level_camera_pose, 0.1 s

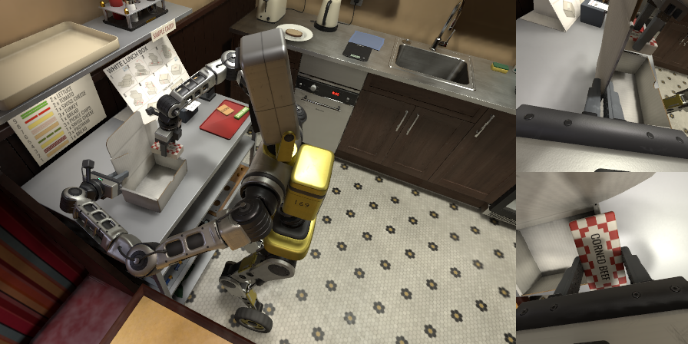R -278 808 803, -16 99 6, 30 -1 95, 58. L -407 809 661, 31 41 86, 94 0 -34, 6. Base. Camera 938, 7 75 66, 100 -9 0
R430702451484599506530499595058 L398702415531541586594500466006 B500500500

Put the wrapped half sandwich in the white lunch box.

R425703435483598505530500596054 L398702415531541586594499466000
